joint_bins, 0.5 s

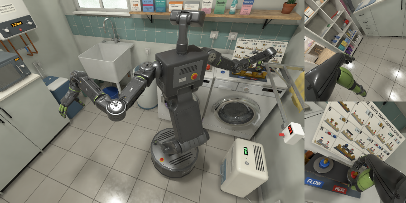R joints -11 59 105 48 24 -80 -44, 41 -858 956, 1 0 -100, 60 -80 0, 45, tips 15 14 125, 23 74 126, 6 74 125, -10 42 58, -21 41 52. L joints 100 134 -82 110 52 -98 72, 75 697 1085, 0 -1 -100, 24 -97 1, 96, tips 15 12 123, 21 -106 124, 4 -106 125, -13 -107 122, -28 -104 102. Torso joints 471. Base. Camera -689 468 1700, 68 -25 -68, -39 -92 -5

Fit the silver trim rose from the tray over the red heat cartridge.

129 125 128 124 129 134 125 80 128 128 128 128 128 128 128 128 128 128 128 128 128 128 128 128 128 128 128 128 128 128 255 128 128 128 128 128 128 128 128 128 128 128 128 128 128 128 128 128 128 128
